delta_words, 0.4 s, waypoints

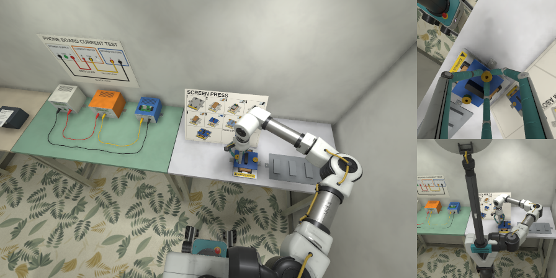R 148 949 433, 0 100 -1, 2 1 100, 21, tips 0 -16 199, 15 9 199, -15 10 198. Base. Camera 998, 0 87 50, 100 0 0

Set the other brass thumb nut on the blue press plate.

R down 1 away 1 cw 63 close 15t500509497i486494495m514492495 B500500500
